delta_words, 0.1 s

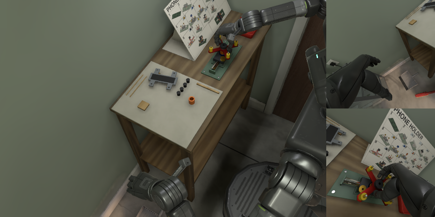R 178 1006 986, -3 100 2, -70 -4 71, 40, tips 15 19 125, 24 74 126, 6 74 125, -10 40 65, -21 39 59. L -137 939 295, 0 100 0, 82 0 -57, 96, tips 15 12 123, 21 -106 124, 4 -106 125, -13 -107 122, -28 -104 102. Base. Camera 1926, -9 84 54, 99 10 0

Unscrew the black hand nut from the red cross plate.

R left 1 away 2 cw 31 close 1t500500500i500500500m500501500r500500501l500500501 L right 0 B500500500
